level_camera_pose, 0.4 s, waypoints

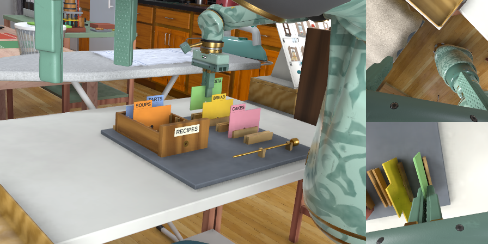R 94 314 1340, -1 100 0, -62 0 78, 3. L -87 87 474, 0 100 0, 43 0 90, 110. Base. Camera 407, 2 29 96, 100 -7 0
R524579585499600500438500578003 L478522368500600500543500590110 B500500500

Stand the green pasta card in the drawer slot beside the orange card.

R518561576501600500438500578000
